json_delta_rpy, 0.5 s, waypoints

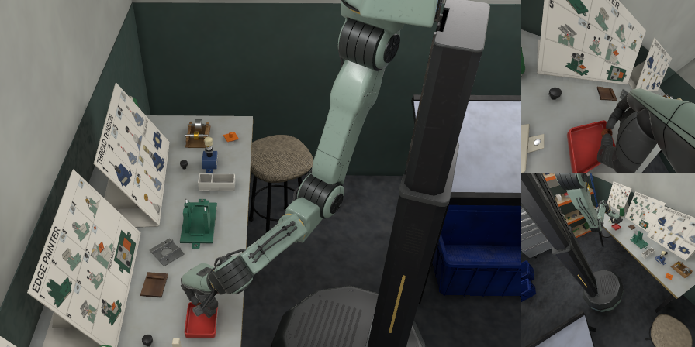R 362 428 58, 1 -1 -100, 88 -47 1, 4, tips 23 39 129, 25 70 132, 8 53 80, -13 50 71. Base. Camera -103 1222 1313, 26 -70 -66, -94 -34 -1

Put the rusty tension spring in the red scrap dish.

{"arm": {"position": {"x": -0.9, "y": 4.1, "z": 0.1}, "rotation": {"roll": 0.6, "pitch": 0.2, "yaw": 0.8}, "grip": 0.00, "thumb": {"thumb_x": 0.0, "thumb_y": 2.8, "thumb_z": -1.2}, "index": {"index_x": 0.6, "index_y": -3.7, "index_z": -1.7}, "middle": {"middle_x": 0.0, "middle_y": -0.5, "middle_z": 0.7}, "ring": {"ring_x": 0.0, "ring_y": 0.0, "ring_z": -0.1}}}
